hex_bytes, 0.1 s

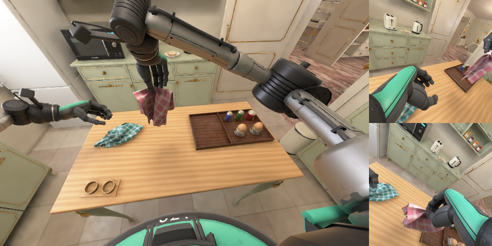R -106 224 358, 0 100 -1, -7 1 100, 0, tips 15 44 122, 21 57 125, 4 56 123, -13 53 122, -28 55 109. L -320 357 352, 81 58 -13, -17 0 -99, 29, tips 15 -25 124, 21 -69 126, 4 -70 125, -13 -69 122, -28 -71 109. Base. Head -8 46. Camera 566, 0 74 68, 100 0 0

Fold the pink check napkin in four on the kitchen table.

8028068007FF7F78D3FFF8008008008008008008008008008008008008008008008287F28318478607E6B837FC80F806800800800800811806800800800800800800800800800800800
